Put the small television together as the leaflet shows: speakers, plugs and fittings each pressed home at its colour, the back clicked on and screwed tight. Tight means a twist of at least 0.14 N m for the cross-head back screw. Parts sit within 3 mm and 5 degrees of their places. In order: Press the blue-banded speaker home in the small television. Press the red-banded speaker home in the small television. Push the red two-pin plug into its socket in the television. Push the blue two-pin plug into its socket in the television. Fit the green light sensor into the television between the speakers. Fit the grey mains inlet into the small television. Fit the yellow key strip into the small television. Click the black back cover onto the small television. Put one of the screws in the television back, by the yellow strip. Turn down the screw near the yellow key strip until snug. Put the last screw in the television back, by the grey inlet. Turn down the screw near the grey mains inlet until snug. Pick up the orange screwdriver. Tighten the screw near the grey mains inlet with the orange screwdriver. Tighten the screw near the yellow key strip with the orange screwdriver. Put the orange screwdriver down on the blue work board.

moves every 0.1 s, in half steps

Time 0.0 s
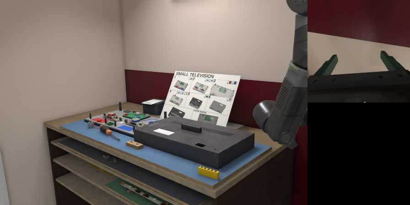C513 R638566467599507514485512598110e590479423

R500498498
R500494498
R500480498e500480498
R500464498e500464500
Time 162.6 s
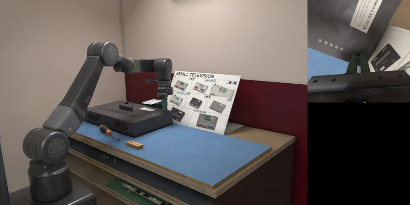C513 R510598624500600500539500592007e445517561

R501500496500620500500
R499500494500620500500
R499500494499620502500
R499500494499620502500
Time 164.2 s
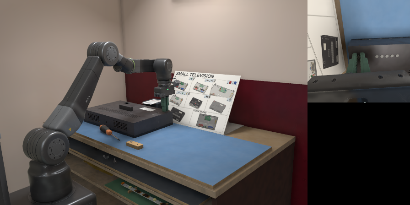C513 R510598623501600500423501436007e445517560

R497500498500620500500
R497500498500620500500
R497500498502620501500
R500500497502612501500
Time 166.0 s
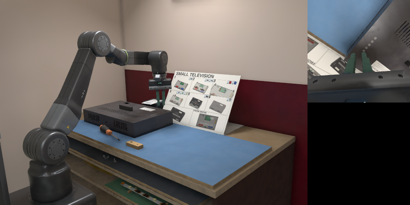C513 R504587612502600502400502495014e438505549

R450490413500398497500
R450498410498396496500
R450502410499398494507
R449508412499398494500
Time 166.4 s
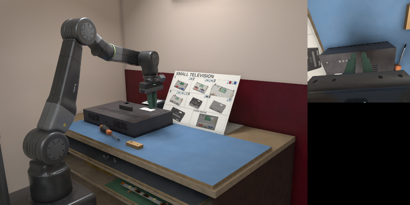C513 R494586595503600503425504434014e427493533

R450512413498396496500
R450516413496398495500
R450520413498398493500
R449526412498398493500
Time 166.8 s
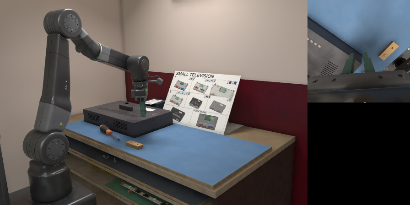C513 R482590574504600505502505400021e418487519

R449534412495400496500
R452546417493408500500
R460556427490420503500
R471550448490442503500
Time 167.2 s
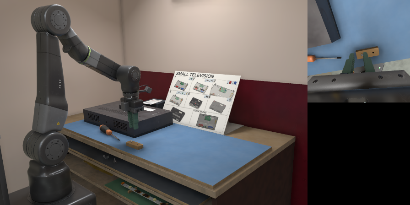C513 R473598558502600504560502420021e412485511

R483536470492466504500
R492520487
hold
R498498499500500500500
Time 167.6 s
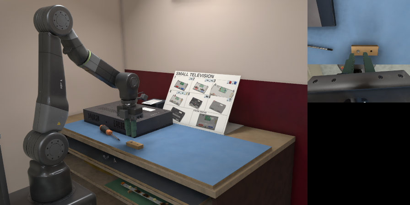C513 R470605552500600500576500435021e414485512

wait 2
R500500500
hold
R500500503
R500502503
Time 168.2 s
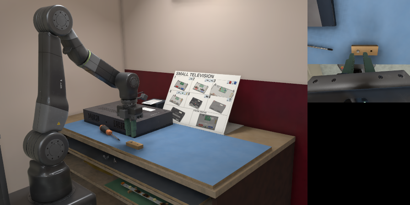C513 R470605553500600500576500435021e414485512

hold
hold
hold
R497508500
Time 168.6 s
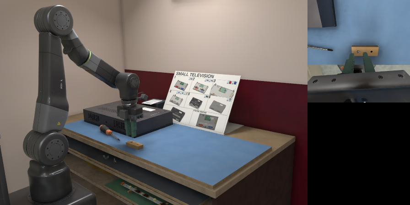C513 R470605553500600500576500435021e414485513

R497518500
R499526502
R499528502
R500522500
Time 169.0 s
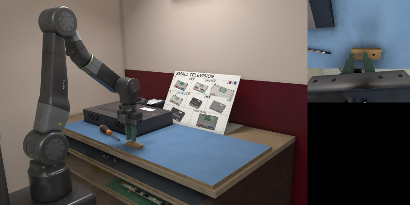C513 R470611553500600500576500435021e416486516

R498514499
hold
hold
R500498500498500499478
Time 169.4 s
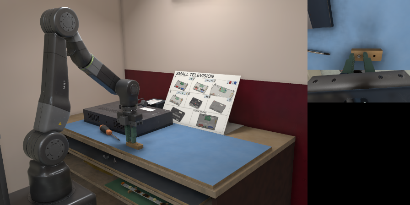C513 R470612553500600500576500435021e417487517

hold
hold
R498500499
hold
hold
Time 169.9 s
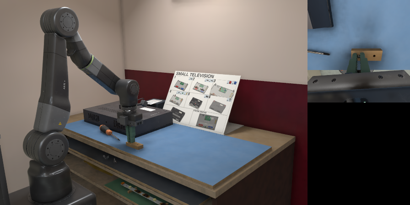C513 R470612553500600500576500435007e417487517

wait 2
R498498499
R500490500e502490501
R500476500e502476501
R500464500e502464501
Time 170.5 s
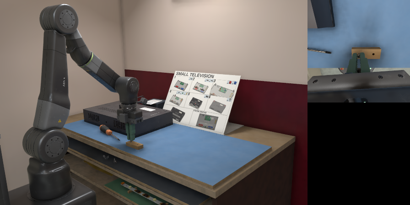C513 R470609553500600500576500435007e417484517

R498456499e500458497
R498448499e495456494
R500450500e496458495
R500456500e500460497
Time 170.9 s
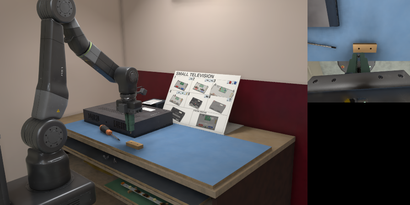C513 R470599553500600500576500435007e416475516

R500460497e500460500
R500462497e502460501
R500460500e502460501
R500458500e500460500
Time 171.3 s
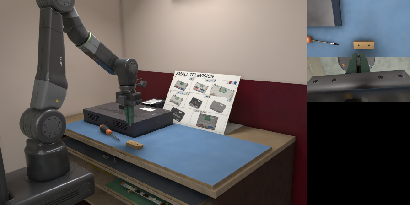C513 R470590553500600500576500435007e416466516

R498460499e502460501
R498462499e502460501
R500460500e502460501
R500458500e500460500
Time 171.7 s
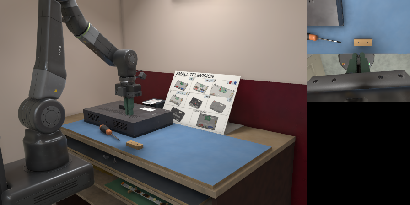C513 R470582553500600500576500435007e416457516

R498460499e500460500
R498460499e502460501
R498458499e502458501
R500460500e502458501
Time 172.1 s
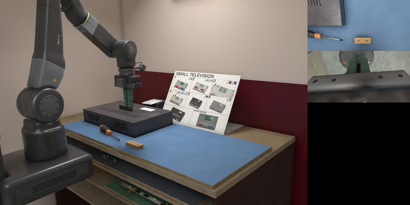C513 R470573553500600500576500435007e416448516

R500466500e504462505
R498476499e507468508
R498488499e505482504
hold
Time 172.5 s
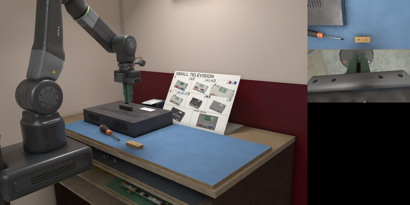C513 R470568553500600500576500435007e418442517

hold
hold
hold
hold
B500505500
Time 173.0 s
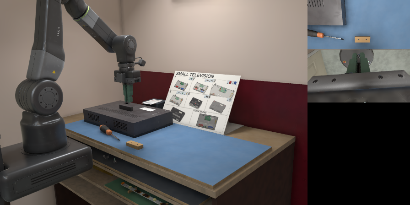C513 R470568553500600500576500435007e417442517

B500517500
B500532500
B500545500
B501554500
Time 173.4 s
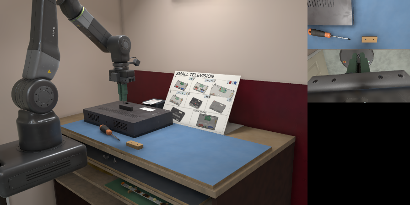C513 R461568562500600500576500435007e409442526

B501558499
B501558499
B500553500
B500545500
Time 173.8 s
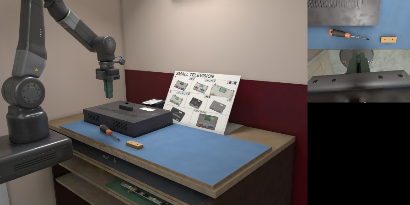C513 R444568580500600499576499435007e392442544

B500534500
B500520500
R504498495502500501500
R504498495
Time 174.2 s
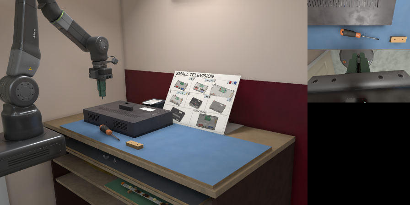C513 R437567587500600500576500435007e385442551

hold
hold
hold
hold
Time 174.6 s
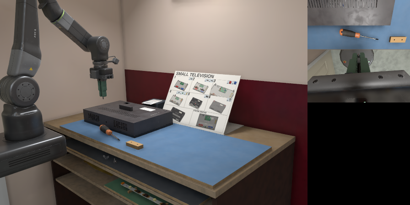C513 R438567587500600500576500435007e385442550

hold
R500492510501488498500
R501484528502474497500
R502478554502450497500
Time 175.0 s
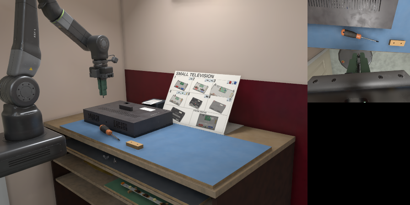C513 R438566589501600501582500442007e384442550

R505478576502426497500
R506486592501412498500
R506494599500406500500
R505500604497402500500
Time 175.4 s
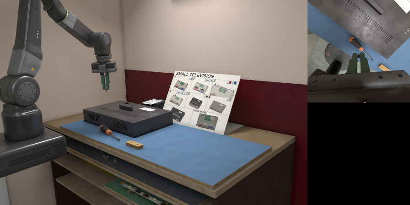C513 R439563608501600502600499501007e387444559

R507504605498402499500
R505510606500402500500
R505512606500402500500
R505514606500402500500
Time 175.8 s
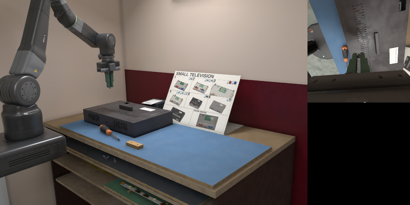C513 R440565632500600500573500568007e391451575

R505518606500402500500
R505522606500402500500
R506524609501402498500
R506528609503402500500
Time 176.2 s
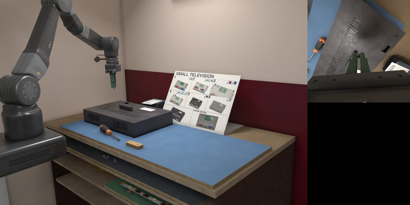C513 R442569653500600499517501599007e395463592

R506534609503402500500
R509544609503404500500
R508554606503408500500
R506564592501418498500
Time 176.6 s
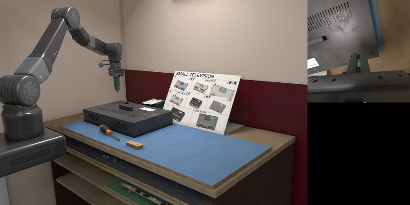C513 R443579680500600500440500580007e398480610

R503566572501434498500
R502554547500458500500
R502536521500478500500
R501516506502490501500
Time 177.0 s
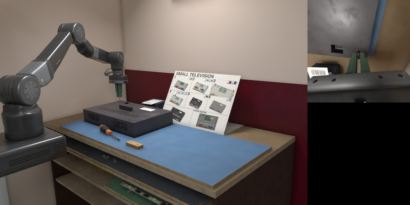C513 R444591692500600499416501555007e400495619

hold
R502498497
hold
hold
